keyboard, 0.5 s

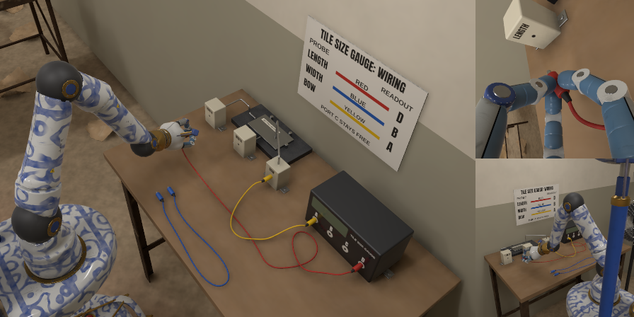R -146 1082 1114, 40 54 74, -27 84 -47, 6, tips 0 -7 145, 13 5 147, -12 5 147. Base. Camera 1166, 1 73 68, 100 -1 0

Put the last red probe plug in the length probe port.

> a1 f10 w52 e20 x6
